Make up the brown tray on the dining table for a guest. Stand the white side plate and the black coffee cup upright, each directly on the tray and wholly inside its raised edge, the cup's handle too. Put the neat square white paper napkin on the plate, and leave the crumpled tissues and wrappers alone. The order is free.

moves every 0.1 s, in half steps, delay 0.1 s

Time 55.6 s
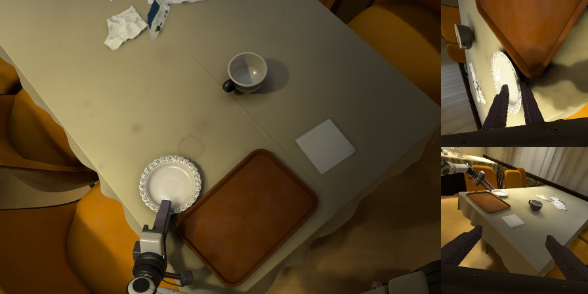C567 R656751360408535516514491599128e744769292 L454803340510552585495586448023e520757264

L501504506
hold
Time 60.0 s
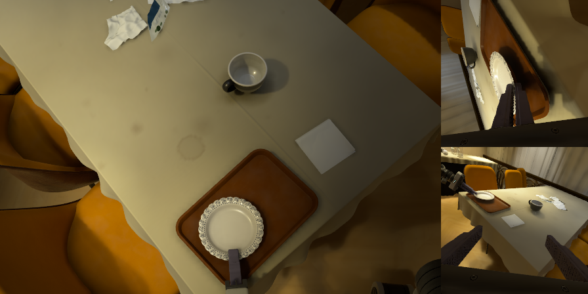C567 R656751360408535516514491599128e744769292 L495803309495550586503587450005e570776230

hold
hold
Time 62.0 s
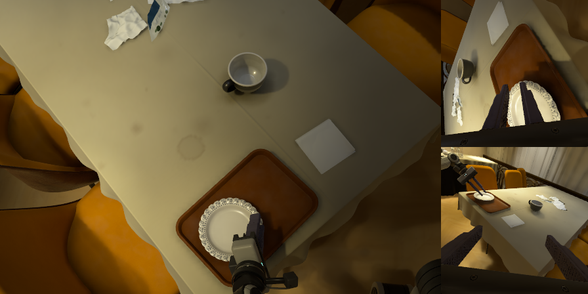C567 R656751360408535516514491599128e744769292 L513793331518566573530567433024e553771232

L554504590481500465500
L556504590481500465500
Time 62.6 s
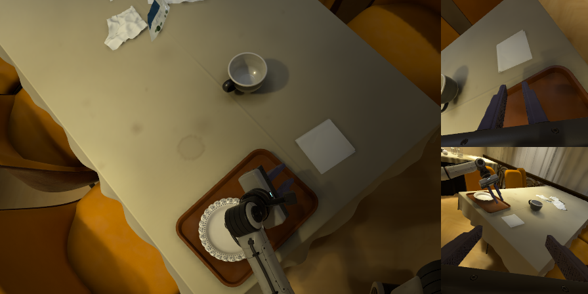C567 R656751360408535516514491599128e744769292 L531794361545569557549534420030e533770258

L554502592482500467500
L554500590482502467500
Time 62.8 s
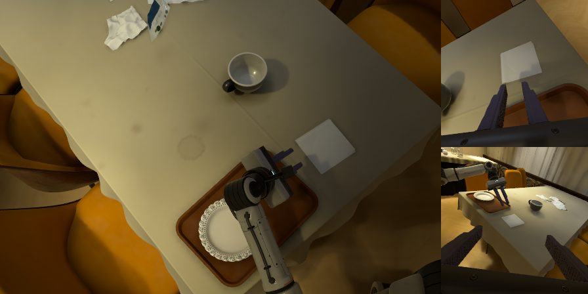C567 R656751360408535516514491599128e744769292 L537794371554567552552522418030e529769269

L551498582484502470500
L543498570485500474500
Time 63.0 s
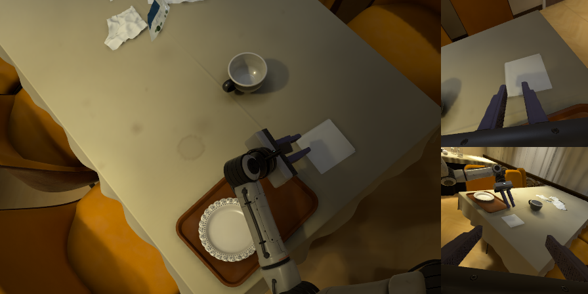C567 R656751360408535516514491599128e744769292 L543794380562564546553510416030e528767280

L531498551491498481500
L520500533496500487500
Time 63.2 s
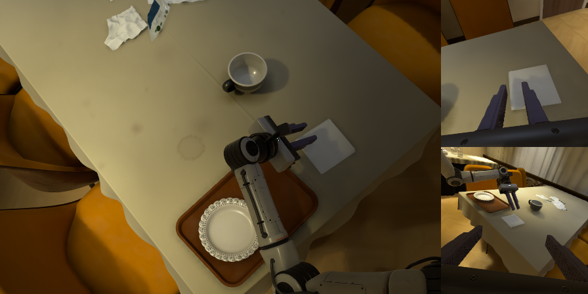C567 R656751360408535516514491599128e744769292 L546794385566561544554502416030e529766287

L510500515
hold
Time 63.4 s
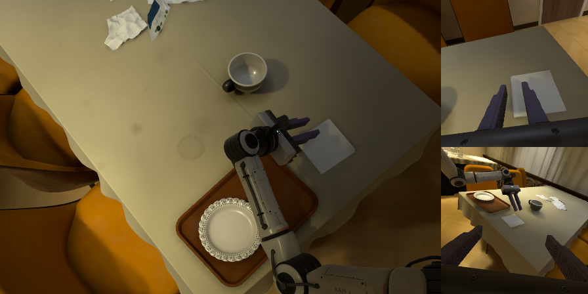C567 R656751360408535516514491599128e744769292 L547794387568559543553500415030e529766290

hold
hold
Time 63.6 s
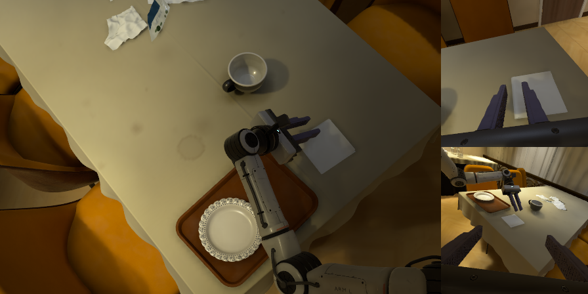C567 R656751360408535516514491599128e744769292 L547794387568559543554500416030e529766289

L504506503
L507514505
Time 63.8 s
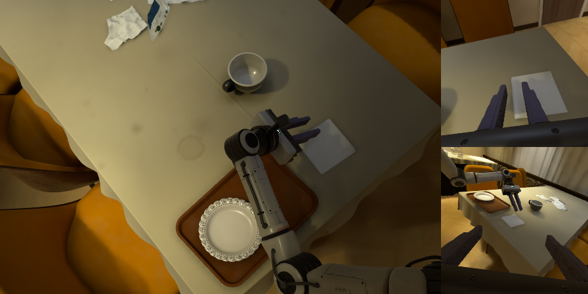C567 R656751360408535516514491599128e744769292 L548795388568559543554500416030e529767289

L511526508
L515534510
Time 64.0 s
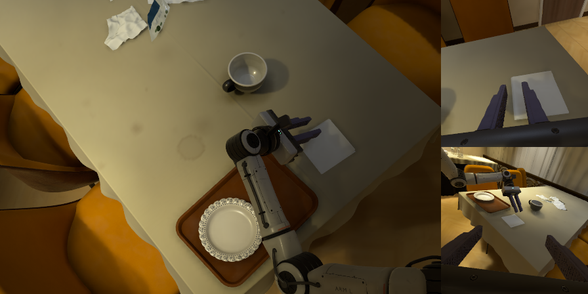C567 R656751360408535516514491599128e744769292 L549797388568559543554500416030e530767290

L515536510
L515534508
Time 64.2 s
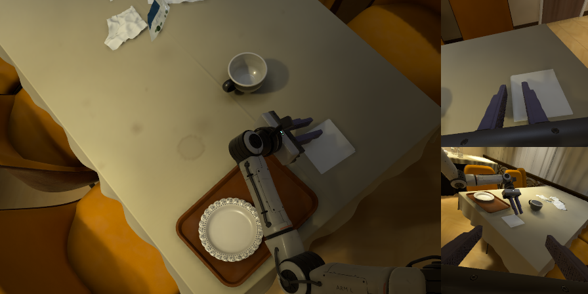C567 R656751360408535516514491599128e744769292 L551801389568559543554500416030e532769291

L509528507
L503520505
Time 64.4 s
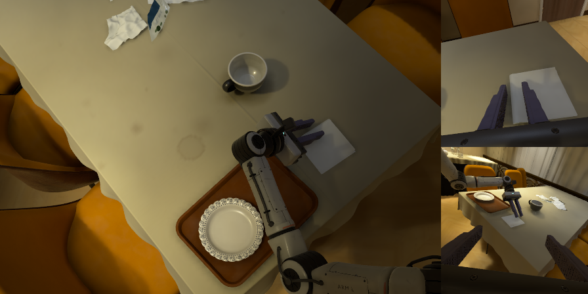C567 R656751360408535516514491599128e744769292 L552804390568559543554500416030e533769291

L502512500
L502506500500498500494
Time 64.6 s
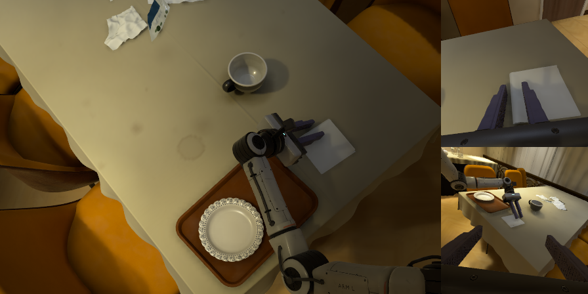C567 R656751360408535516514491599128e744769292 L552806390568559543554500416030e534770291

L500504500
L500504500500500498488
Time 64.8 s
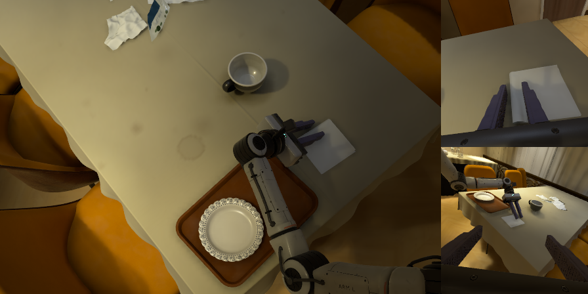C567 R656751360408535516514491599128e744769292 L552806390568559544554500416024e534770291

hold
L498504500500500500493
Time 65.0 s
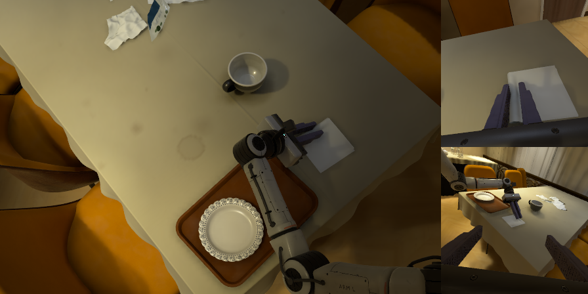C567 R656751360408535516514491599128e744769292 L552806390569558544554500416018e534770291

L498502500500500500500
L498502500502500498496
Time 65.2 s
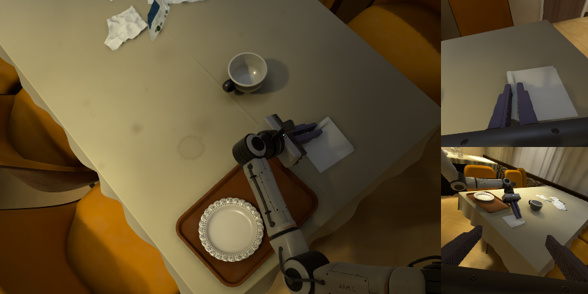C567 R656751360408535516514491599128e744769292 L552806390569558544554500416012e534770291

hold
L500504500500500500495
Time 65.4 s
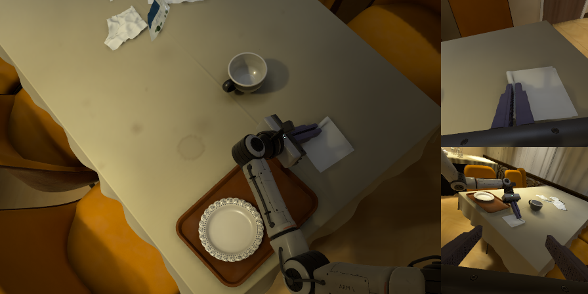C567 R656751360408535516514491599128e744769292 L552806390569557544554500416006e534770291

L500504502500500500500
hold
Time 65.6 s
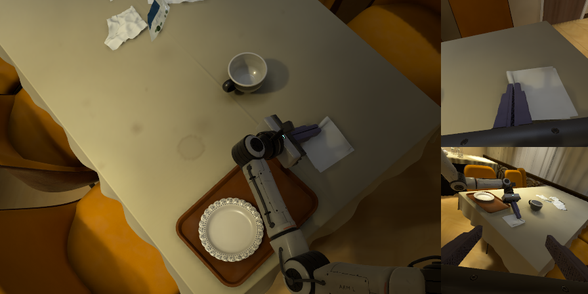C567 R656751360408535516514491599128e744769292 L552806390570556544554500416002e534770291

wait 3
L500494500
L500482500
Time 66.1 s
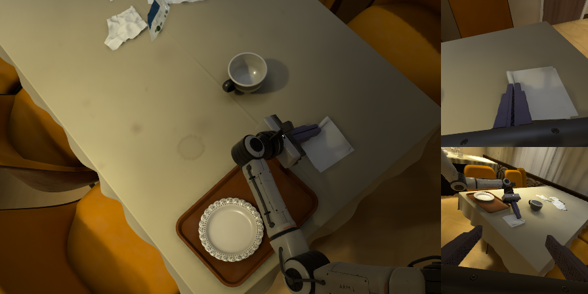C567 R656751360408535516514491599128e744769292 L552806390570556544554500416002e534770291

L500458500
L498438500500500498500
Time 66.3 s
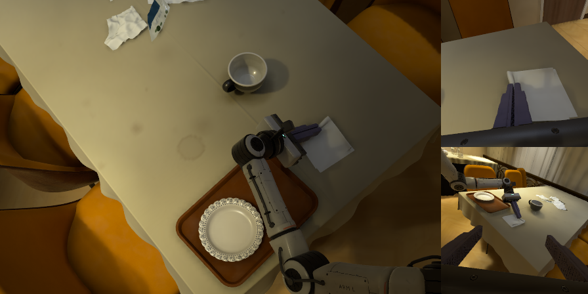C567 R656751360408535516514491599128e744769292 L552803390569557544554500416002e533770291

L500422500
L500414500
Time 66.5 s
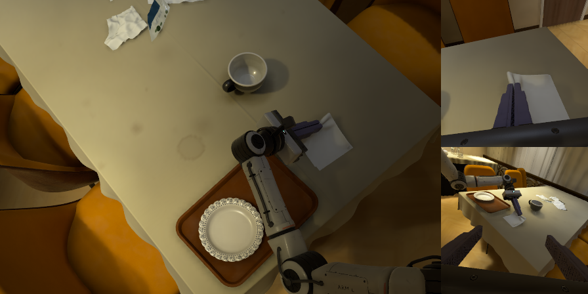C567 R656751360408535516514491599128e744769292 L552796390570556545554500416002e531768291

L495418493500496500500
L490428485500492500500
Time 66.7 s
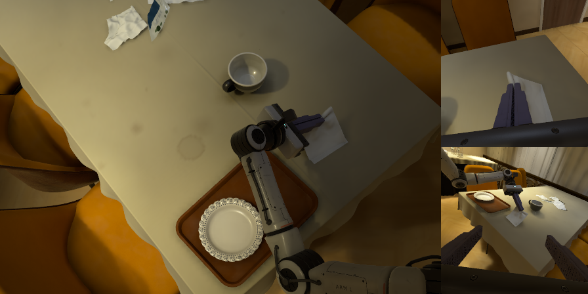C567 R656751360408535516514491599128e744769292 L552786390569556545554500416002e529766291

L478448469500486500500
L468464455500478500500
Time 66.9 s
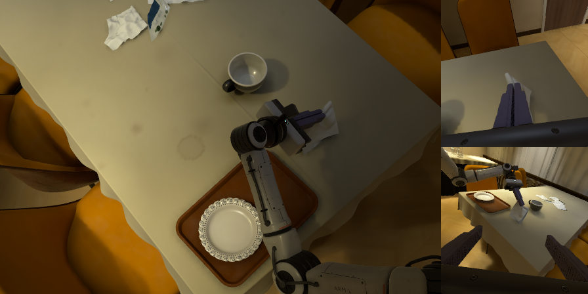C567 R656751360408535516514491599128e744769292 L550779388567557548558500418002e527765287

L457482442500472498500
L451492433498468500500
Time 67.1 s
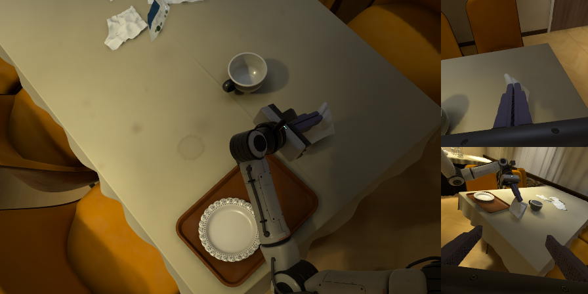C567 R656751360408535516514491599128e744769292 L546776382562557554565500424002e528768278

L447496430498466500500
L447496430498466500500
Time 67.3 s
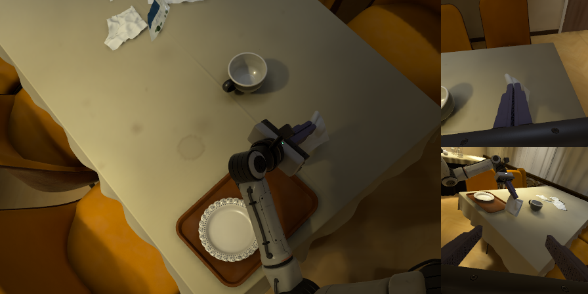C567 R656751360408535516514491599128e744769292 L539775373553557563577500436002e531770269

L447498428498466500500
L447498426498464502500
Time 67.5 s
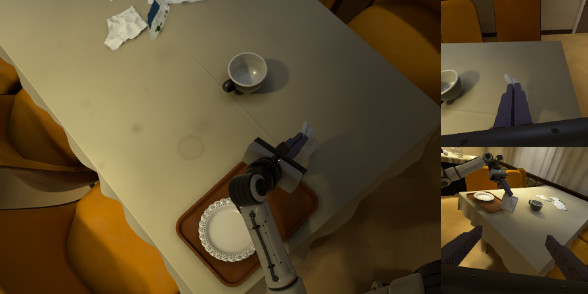C567 R656751360408535516514491599128e744769292 L535774367546557568583500444002e535772260

L447498426498464502500
L445498428498466500500
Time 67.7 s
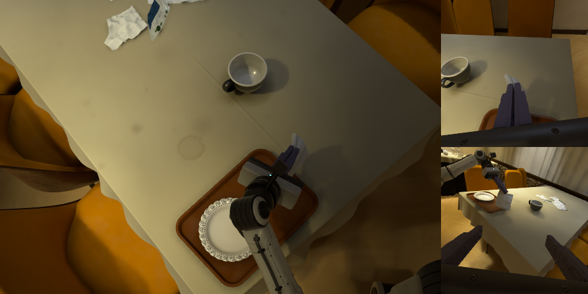C567 R656751360408535516514491599128e744769292 L529774359536558573590500456002e540774253

L445498428498466500500
L445498426498464500500
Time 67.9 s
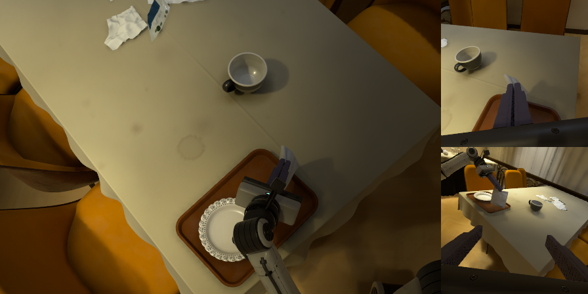C567 R656751360408535516514491599128e744769292 L523774351527558577595500468002e545775246

L446498424498464500500
L447498426498466500500e547506464
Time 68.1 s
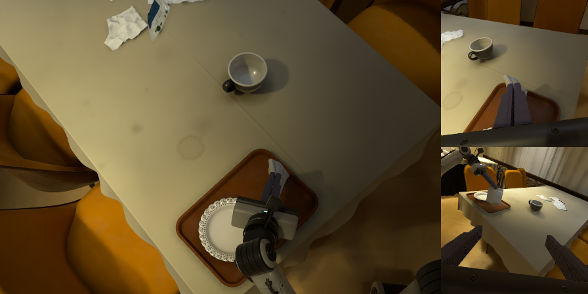C567 R656751360408535516514491599128e744769292 L517773342516559579598500481002e550775241

L453498433498470502500
L457498444498472502500
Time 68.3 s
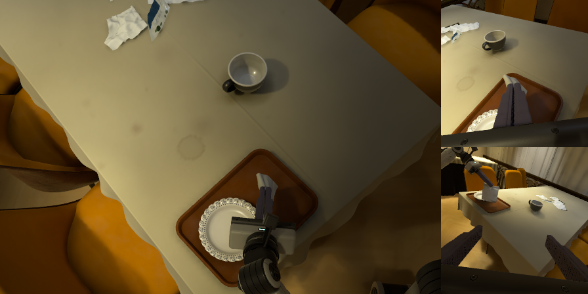C567 R656751360408535516514491599128e744769292 L512773334506559580600499493002e555776238

L469498459498480500500
L483500476500488500500
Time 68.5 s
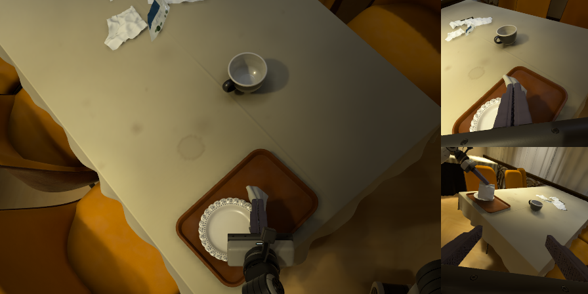C567 R656751360408535516514491599128e744769292 L507773329498560580600500503002e557775236

L491500489
hold
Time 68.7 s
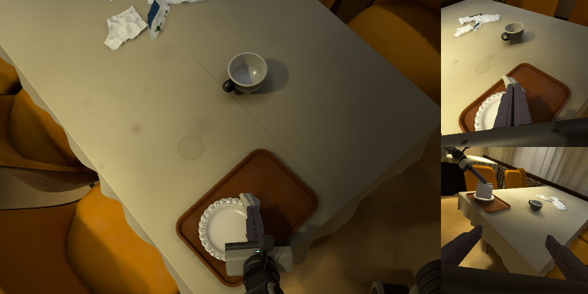C567 R656751360408535516514491599128e744769292 L506773326495560580600500506002e559776235

L500500500
hold
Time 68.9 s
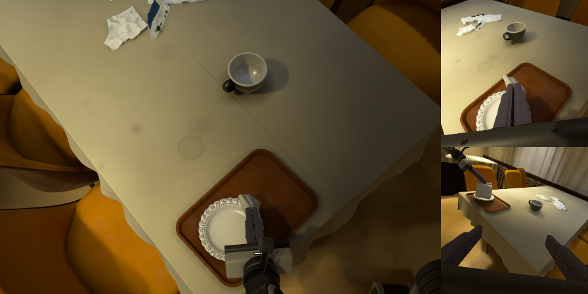C567 R656751360408535516514491599128e744769292 L506773326495560580600500506002e558775235

hold
hold
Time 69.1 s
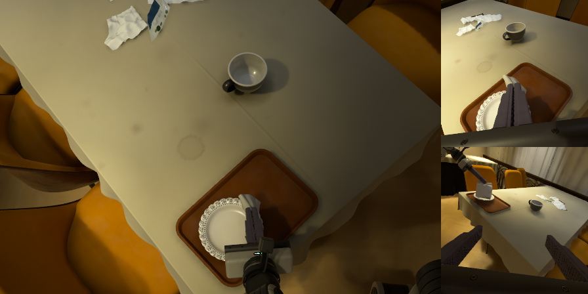C567 R656751360408535516514491599128e744769292 L506773326495560580600500506002e558775235

hold
hold
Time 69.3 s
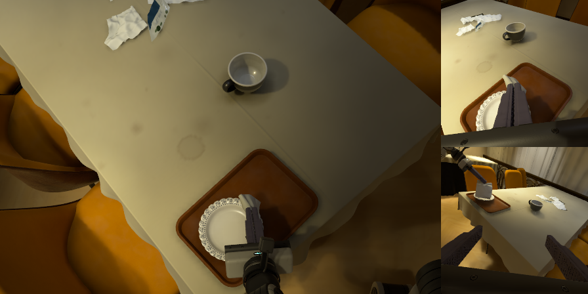C567 R656751360408535516514491599128e744769292 L506773326495560580600500506002e558775235

hold
L498506500
L494514501
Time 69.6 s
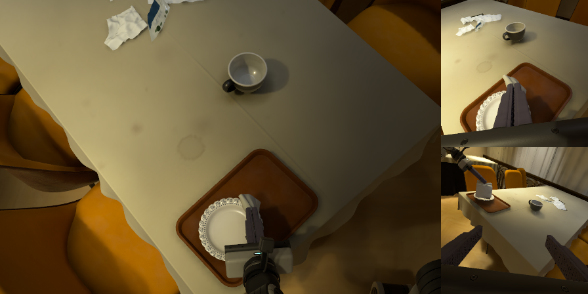C567 R656751360408535516514491599128e744769292 L506773326495560580600500506002e559776235

L484528500
L476538499
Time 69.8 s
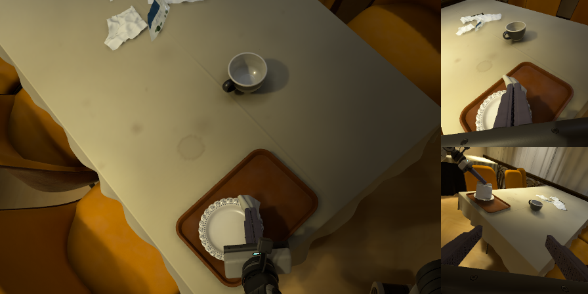C567 R656751360408535516514491599128e744769292 L504776326495560580600500506002e559776236

L466544497
L458546496
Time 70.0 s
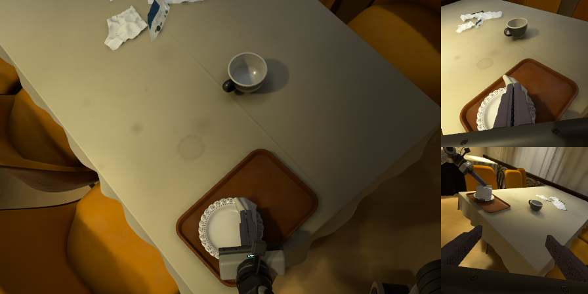C567 R656751360408535516514491599128e744769292 L501781326495560580600500506002e559777236

L454544498
L454542498
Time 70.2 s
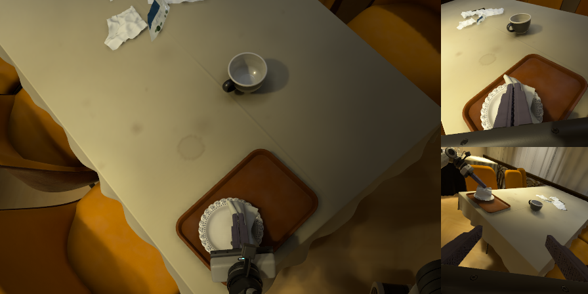C567 R656751360408535516514491599128e744769292 L496785326495560580600500506002e558777238

L456542496
L460540497
